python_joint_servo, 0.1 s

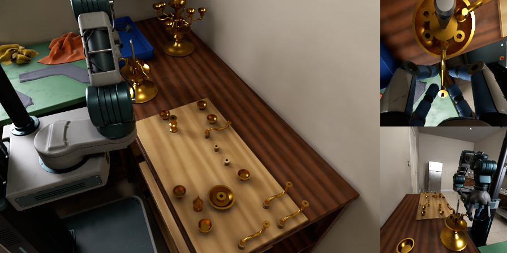R joints 8 -92 34 80 -1 66 -125, 269 428 175, -1 0 -100, -87 -50 1, 35, tips 0 -27 157, 27 0 157, 0 27 157, -27 0 157. Torso joints 593. Base. Camera 223 -656 853, 24 65 -72, 94 -35 -1
arm.servo_j([0.142, -1.603, 0.600, 1.392, -0.025, 1.152, -2.179])
arm.gripper.move(0.035)
arm.move_thumb(0.000, -0.027, 0.157)
arm.move_index(0.027, 0.000, 0.157)
arm.move_middle(0.000, 0.027, 0.157)
arm.move_ring(-0.027, 0.000, 0.157)
torso.move(0.593)
base.move(0.000, 0.000, 0.000)

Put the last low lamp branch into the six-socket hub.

arm.servo_j([0.122, -1.583, 0.559, 1.370, -0.030, 1.215, -2.114])
arm.gripper.move(0.034)
arm.move_thumb(0.000, -0.026, 0.157)
arm.move_index(0.027, 0.000, 0.158)
